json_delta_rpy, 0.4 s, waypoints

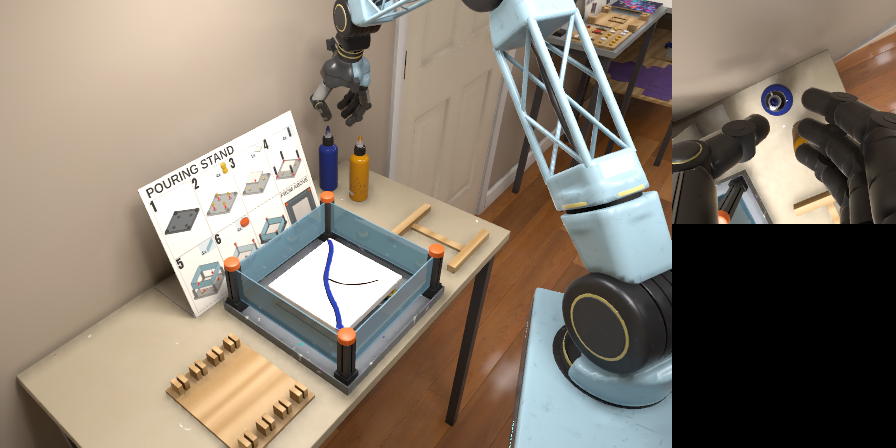R 697 -580 239, 24 -20 -95, -73 -68 -4, 26, tips 0 -26 175, 30 24 178, 0 23 178, -30 24 178. Base. Camera 251 622 897, 27 -73 -62, -94 -35 0

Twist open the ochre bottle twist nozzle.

{"arm": {"position": {"x": -33.8, "y": 5.0, "z": 13.4}, "rotation": {"roll": 8.0, "pitch": 6.2, "yaw": -32.2}, "thumb": {"thumb_x": 0.0, "thumb_y": -0.1, "thumb_z": 1.1}, "index": {"index_x": 0.0, "index_y": -1.0, "index_z": 0.0}, "middle": {"middle_x": 0.0, "middle_y": 1.2, "middle_z": 0.2}, "ring": {"ring_x": 0.0, "ring_y": 0.2, "ring_z": 0.0}}, "base": {"forward": 0.1, "left": 0.0, "turn_left": 0.0}}
